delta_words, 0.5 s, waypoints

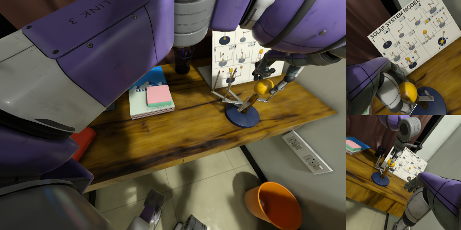R 431 217 2, -2 97 26, -9 -26 96, 96, tips 15 -12 123, 21 106 124, 4 106 125, -13 107 122. L 293 249 298, 1 100 0, 22 0 -98, 50, tips 15 -14 124, 24 -79 125, 6 -79 125, -10 -40 66. Base. Head 30 55. Camera 418, 0 82 57, 100 0 0

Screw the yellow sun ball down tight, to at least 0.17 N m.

R right 0 tipaway 0 L left 1 down 1 near 2 ccw 12 close 21t500494500i500504500m500505500r500500500 B500500500
